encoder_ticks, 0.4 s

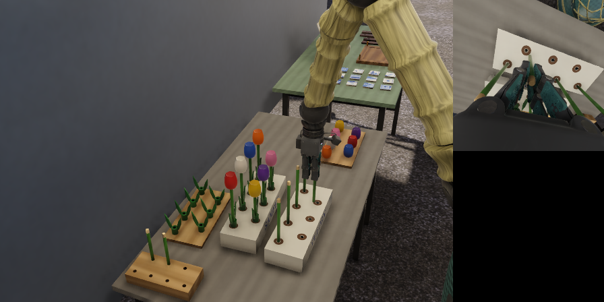R joints 153 16 -55 128 31 -27 -59, 360 -631 186, 0 0 -100, 41 91 0, 8. Torso joints 617. Base. Camera 619 574 1043, 1 -85 -53, -100 3 -5
3788,2229,1427,3510,2399,1745,1376,8,617,0,0,2048

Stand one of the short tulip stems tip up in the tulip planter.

3794,2239,1418,3511,2394,1751,1367,0,617,0,0,2048
